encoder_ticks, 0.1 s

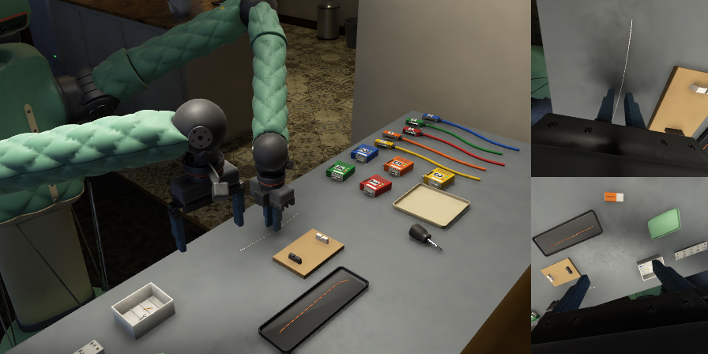R joints 105 4 -89 64 -78 98 -119, 878 171 243, 0 0 -100, 0 -100 0, 110. L joints -40 124 24 113 107 -62 -45, 688 449 25, 0 0 -100, 99 13 0, 18. Torso joints 558. Camera 1558 -184 807, -70 50 -51, 59 80 -3
3239,2099,1032,2782,1162,3157,694,110,1591,3455,2324,3330,3262,1346,1535,18,558

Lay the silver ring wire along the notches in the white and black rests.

3238,2099,1032,2782,1162,3157,694,110,1591,3455,2324,3330,3262,1346,1535,18,558
